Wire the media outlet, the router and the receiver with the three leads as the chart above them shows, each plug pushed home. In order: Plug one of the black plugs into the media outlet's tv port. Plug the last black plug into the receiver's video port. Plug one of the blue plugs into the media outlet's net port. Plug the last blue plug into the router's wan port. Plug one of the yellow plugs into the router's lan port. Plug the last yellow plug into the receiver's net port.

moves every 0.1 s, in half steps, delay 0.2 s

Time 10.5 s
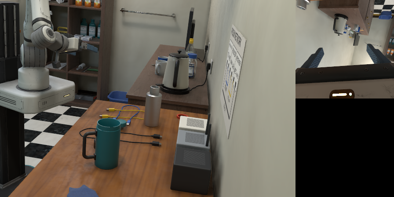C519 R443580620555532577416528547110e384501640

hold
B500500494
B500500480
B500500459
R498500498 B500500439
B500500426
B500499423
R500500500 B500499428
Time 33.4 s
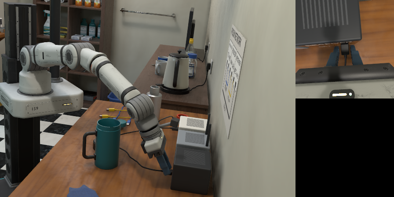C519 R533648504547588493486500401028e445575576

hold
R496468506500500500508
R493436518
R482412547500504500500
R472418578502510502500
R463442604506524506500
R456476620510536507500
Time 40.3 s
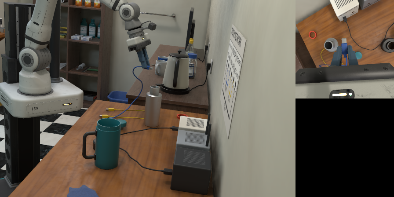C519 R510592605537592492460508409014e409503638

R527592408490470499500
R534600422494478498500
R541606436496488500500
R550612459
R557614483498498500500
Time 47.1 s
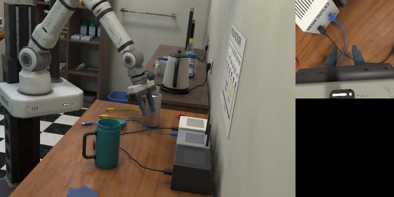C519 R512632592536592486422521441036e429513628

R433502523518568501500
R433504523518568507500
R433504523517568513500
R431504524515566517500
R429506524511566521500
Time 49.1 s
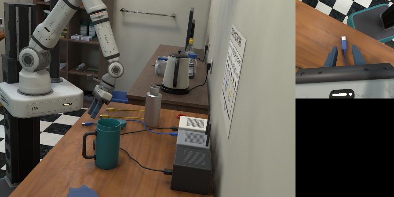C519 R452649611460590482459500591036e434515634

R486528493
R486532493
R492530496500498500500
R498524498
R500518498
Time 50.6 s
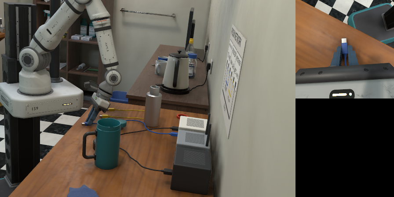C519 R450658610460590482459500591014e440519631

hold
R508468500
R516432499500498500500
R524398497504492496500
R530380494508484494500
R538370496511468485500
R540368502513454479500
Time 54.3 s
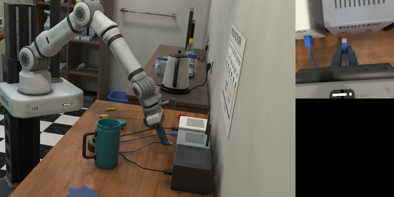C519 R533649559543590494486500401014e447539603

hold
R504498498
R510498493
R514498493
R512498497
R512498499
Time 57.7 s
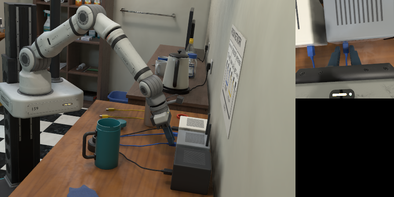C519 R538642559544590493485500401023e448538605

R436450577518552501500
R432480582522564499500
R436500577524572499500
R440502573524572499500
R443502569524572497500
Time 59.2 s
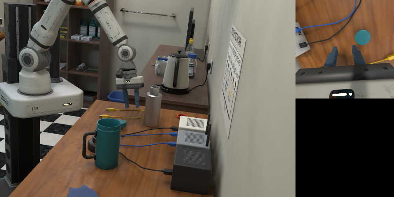C519 R495633610512598486410517541036e425509636

R443518559500568534500
R441526561492568534500
R441534561488566535500
R441542561484562533500
R445548559483554529500
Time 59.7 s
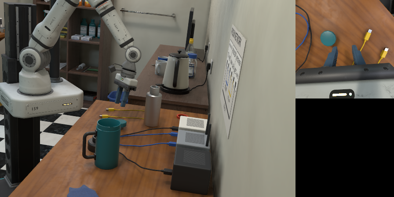C519 R479639626474596487448498586036e433513642

R453546552489532519500
R464538540496514508500
R481520523
R494506508500500500500
R500500500
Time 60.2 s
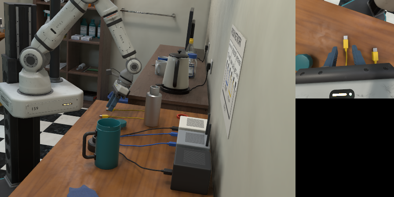C519 R469649638458590488473500596036e442519647

hold
R498502498500500500493
R492514498
R484526495
R486532495
R490532497
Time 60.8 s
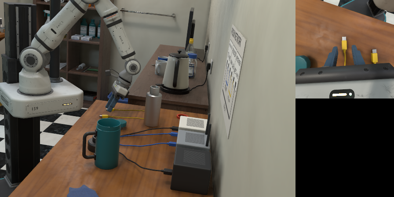C519 R468651637458590488472500596029e443520646

R496524498
R500518500
hold
hold
R500500500
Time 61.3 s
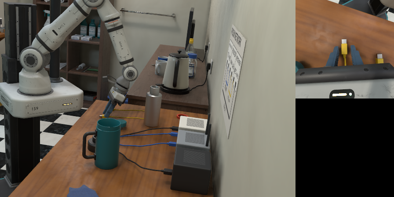C519 R466658637458590488472500596029e447523646

R500500500500500500471
hold
hold
hold
hold
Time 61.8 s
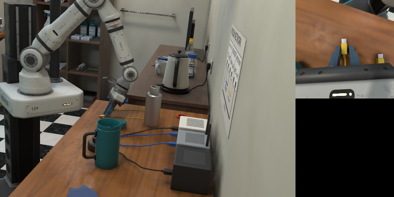C519 R466658637458590488472500596015e447523646

hold
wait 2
R502468498
R508432496
R512396493502494496500
R516378491506486494500
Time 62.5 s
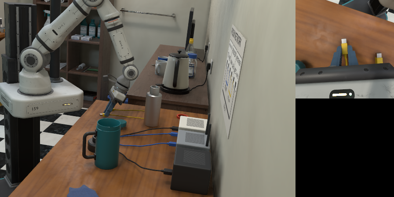C519 R467651636458590488472500596014e443519646

R519368489511470485500
R521368487517456477500
R521370489517446471500
R523372489514440467500
R525374489510436465500
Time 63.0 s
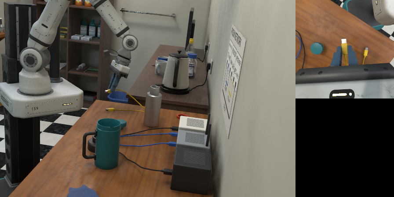C519 R472618634477597488445497583014e413503647

R525378489506434466500
R531384482500432468500
R541392472494432470500
R558416453489430475500
R571444434483430477500
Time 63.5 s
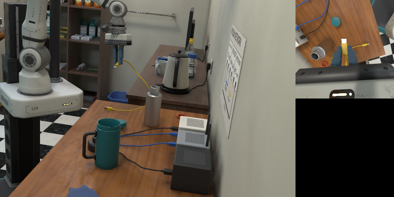C519 R480587629514598489409517538014e385498649

R582482420479430483500
R584512414475432489500
R586532412474430495500
R586540412472430499500
R586544410472430501500
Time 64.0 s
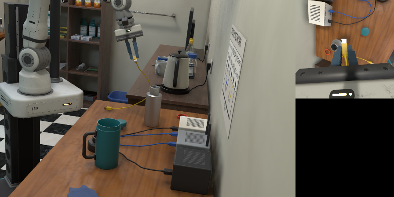C519 R500583609534593488408529473014e396499644

R586546410472430503500
R587546407474432501500
R587548407476434501500
R579554406478436501500
R567564402478440499500
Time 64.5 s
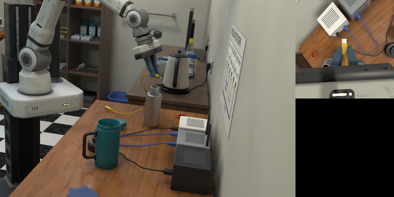C519 R522593586539591489443515420014e421508630

R543578402480446499500
R515588405484454499500
R484598415488468499500
R460602422494482500500
R454606430
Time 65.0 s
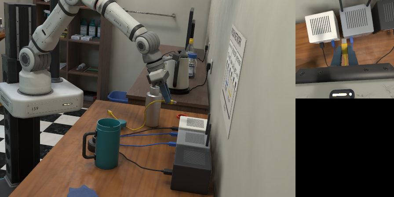C519 R531614561544590494483501401014e435523612

R463610436498498500500
R489610448
R516602461
R535580476
R535554488
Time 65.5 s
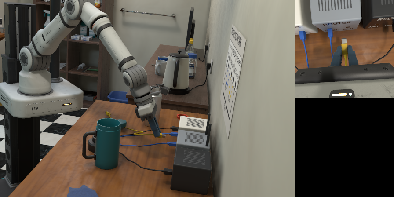C519 R526641546544590494487500401014e441536598

R522524497
R508508500
hold
hold
R506498498
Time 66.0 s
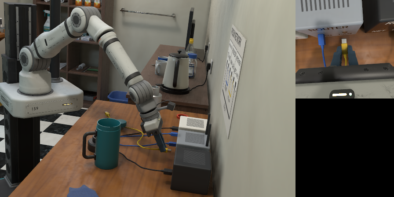C519 R531649544544590494487500401014e445544596

R512496493
R514496493
R512498497
R512498499
R512500499
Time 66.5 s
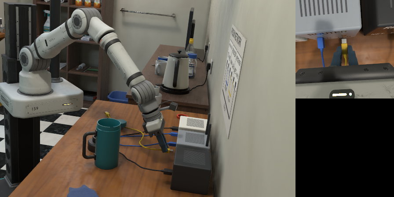C519 R533648543544590494487500401014e447545595

R512500497
R514500497
R516500499
R518500499
R518500499
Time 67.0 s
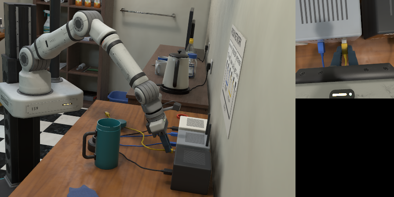C519 R536648542544590494486500401014e448548595

R522500499
R518500499
hold
hold
R506500500
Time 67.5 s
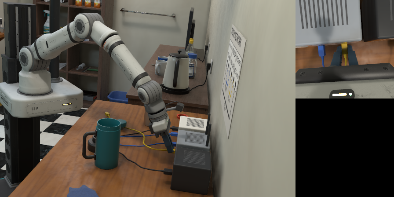C519 R538648542542590494486500401014e449549595

R498500502
R496500502
hold
hold
R498500502
R500500502502500500514
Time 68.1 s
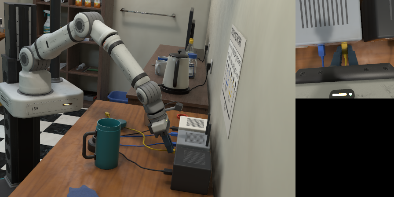C519 R537648542544590494486500401014e449548595

R502500502500500500509
hold
R500500500
hold
hold
hold
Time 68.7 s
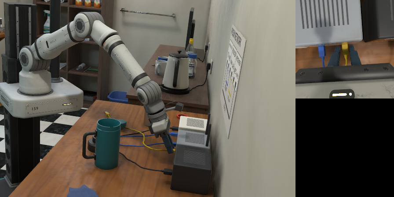C519 R538648542544590494486500401023e449548595

R494470508500500500513
R487440519500498500500
R472418543494492500500
R457422566488484505500
R442446587478468509500
R431476598469454514500
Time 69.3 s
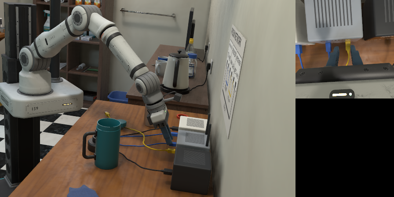C519 R534636548544589493490497401036e442535603

R431498600465444516500
R433502598465442518500
R437504591469440520500
R438504589471438520500
R440504587473436519500
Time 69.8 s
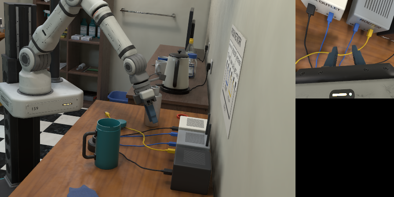C519 R517632573538591485535471411036e432518619

R440504587475436519500
R442504587485436523500
R442504587497436526500
R440504587505434528500
R440506587512434529500
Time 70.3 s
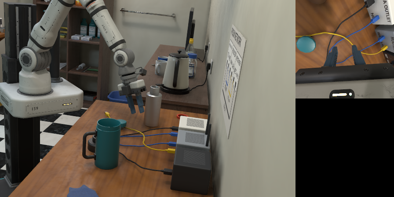C519 R501633596529595486582468453036e424510630

R440510589518436529500
R439516591521438527500
R437526593525438525500
R435538595525438523500
R439550591525444519500
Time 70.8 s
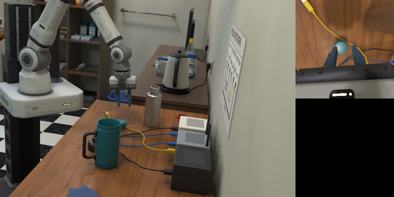C519 R485636619507599509600492505036e423509635

R444554583523456513500
R457548564514474507500
R470536548
R483518525
R494506508
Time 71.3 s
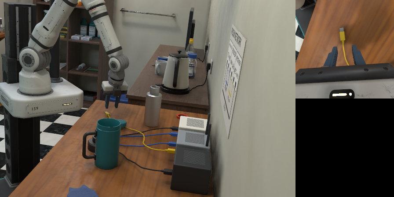C519 R471648639488596524591500542036e431512637

hold
R500500500
R498502502500500500491
R494514508
R491528514
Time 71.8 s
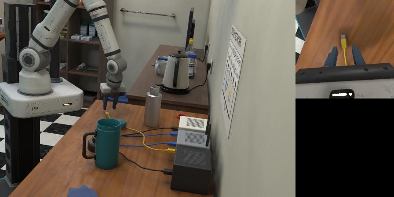C519 R469649642489596525591500542036e431513637

R493532512
R496530508
R498524502
R498518500
hold
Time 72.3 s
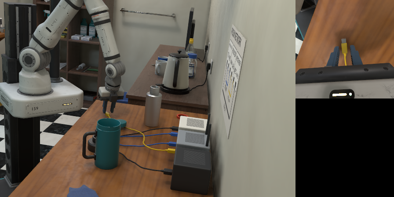C519 R468656644488596525591500542027e437516637

hold
hold
R500500500500500500473
hold
hold
hold
